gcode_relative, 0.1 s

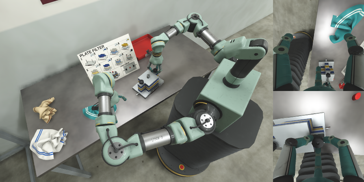R 466 -82 127, 0 0 -100, -68 -74 0, 29, tips 0 -24 146, 16 14 145, -20 10 146. L 447 362 210, 0 0 -100, 93 38 0, 142, tips 0 82 147, 71 -41 147, -71 -41 147. Base. Camera 83 548 913, 39 -41 -82, -77 -63 -5

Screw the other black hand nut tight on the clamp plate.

T1 G91 G1 X0.1 Y0.4 Z0.0 A0.0 B0.0 C0.0 S34.2
T1 M100 (thumb) 0.0 -1.9 0.1
T1 M100 (index) 2.6 1.3 0.5
